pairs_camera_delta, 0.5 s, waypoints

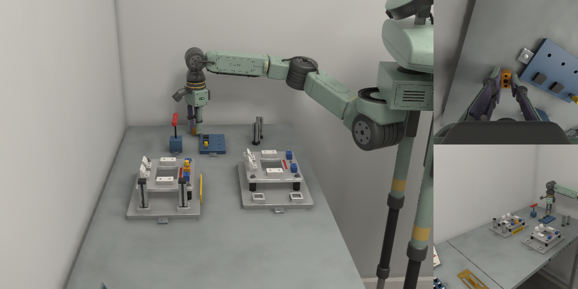R -70 -59 1723, 0 91 41, 49 35 -80, 17. Base. Camera 669, -1 -92 -40

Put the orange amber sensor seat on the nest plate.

position x=+81 y=-49 z=-133 rotation rx=-0.3 ry=-18.0 rz=-8.0 grip=-17 | base forward=+0 left=+0 turn_left=+0.0
